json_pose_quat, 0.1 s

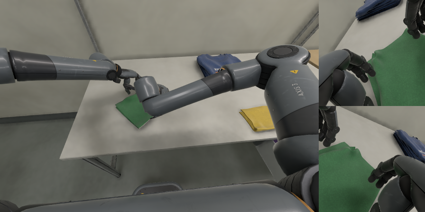R 520 -26 902, 7 5 -100, 83 -56 3, 62, tips 17 8 124, 27 86 125, 6 86 124, -16 86 121. L 623 90 901, -3 -6 -100, -65 76 -3, 62, tips 17 -8 124, 27 -86 124, 6 -86 125, -16 -87 121. Base. Head -5 52. Camera 125 -7 1364, 61 -5 -79, -9 -100 0
{"right": {"position": [0.520, -0.026, 0.902], "rotation": [0.005, -0.883, -0.468, -0.042], "gripper": 0.062, "thumb": [0.017, 0.008, 0.124], "index": [0.027, 0.086, 0.125], "middle": [0.006, 0.086, 0.124], "ring": [-0.016, 0.086, 0.121]}, "left": {"position": [0.623, 0.090, 0.901], "rotation": [0.023, 0.349, -0.937, 0.024], "gripper": 0.062, "thumb": [0.017, -0.008, 0.124], "index": [0.027, -0.086, 0.124], "middle": [0.006, -0.086, 0.125], "ring": [-0.016, -0.087, 0.121]}, "base": [0.000, 0.000, 0.000], "head": [-0.086, 0.908]}

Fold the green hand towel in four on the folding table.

{"right": {"position": [0.515, -0.018, 0.892], "rotation": [0.003, -0.901, -0.432, -0.042], "index": [0.027, 0.087, 0.125]}, "left": {"position": [0.624, 0.082, 0.890], "rotation": [0.030, 0.312, -0.949, 0.025]}}
